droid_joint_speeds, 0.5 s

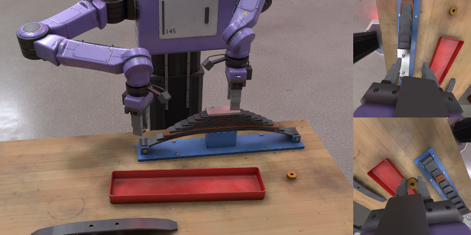R joints 75 60 97 121 -64 -108 -144, 423 -205 145, 0 1 -100, -86 52 1, 29. L joints 152 2 30 120 -15 -45 140, 401 83 194, 1 1 -100, 99 -17 1, 54. Torso joints 766. Base. Camera 1518 -311 894, -82 16 -55, 19 98 0

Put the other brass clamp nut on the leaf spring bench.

[-0.15, 0.37, -0.01, -0.35, -0.16, 0.33, 0.02, 1.00, -0.14, -0.27, -0.02, 0.03, -0.03, 0.35, 0.09, 0.42, 0.000, 0.000, 0.000, 0.000]
